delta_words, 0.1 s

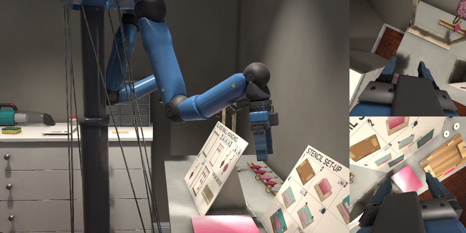R 261 277 1032, 13 98 -12, -38 -6 -92, 94. L 61 300 1902, 41 88 23, 31 10 -94, 61. Base. Camera 554, 0 16 99, 100 -1 0

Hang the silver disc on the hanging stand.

R up 1 L right 0 B500500501
